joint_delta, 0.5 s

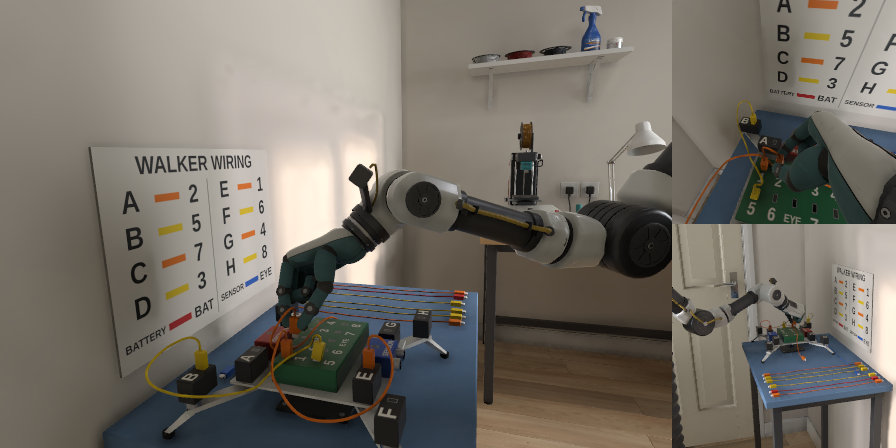R joints 35 3 75 5 -59 44, 681 -224 118, 33 46 -83, 83 -55 2, 0, tips 15 35 124, 16 57 125, 7 45 63, -10 43 56, -22 41 51. Torso joints 370. Base. Camera 694 277 324, -14 -98 -16, -99 15 -4

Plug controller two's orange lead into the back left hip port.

R491507491519526477499t505530486i506471485m500500501r500500500l500500500 B500500500
